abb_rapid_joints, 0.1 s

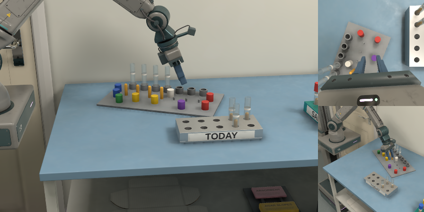R joints -27 41 -27 91 30 34 -17, 691 94 962, 35 4 -94, 7 -100 -1, 32. Torso joints 532. Base. Camera 501 -1449 1492, 7 92 -38, 100 -8 -1
MoveAbsJ [-27.4,40.5,-27.3,90.9,30.0,34.1,-17.4], vmax, fine, tool0;
g_MoveTo 32.0;
Set_torso [531.6];
Set_base [0.0,0.0,0.0];

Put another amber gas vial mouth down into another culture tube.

MoveAbsJ [-33.9,39.3,-28.1,96.2,29.8,30.8,-14.7], vmax, fine, tool0;
Set_base [0.1,0.0,0.0];
